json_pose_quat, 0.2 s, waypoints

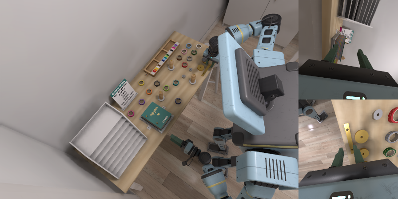R 251 -473 66, 0 0 -100, 90 -43 0, 30. L 436 87 71, 91 -42 0, 0 2 100, 60. Base. Camera 417 404 1224, 16 -42 -89, -98 -18 -9
{"right": {"position": [0.251, -0.473, 0.066], "rotation": [0.001, 0.845, 0.534, -0.001], "gripper": 0.030}, "left": {"position": [0.436, 0.087, 0.071], "rotation": [0.601, 0.592, 0.384, 0.376], "gripper": 0.060}, "base": [0.000, 0.000, 0.000]}

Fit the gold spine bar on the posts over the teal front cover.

{"right": {"position": [0.247, -0.479, 0.059]}, "left": {"position": [0.436, 0.087, 0.070]}}
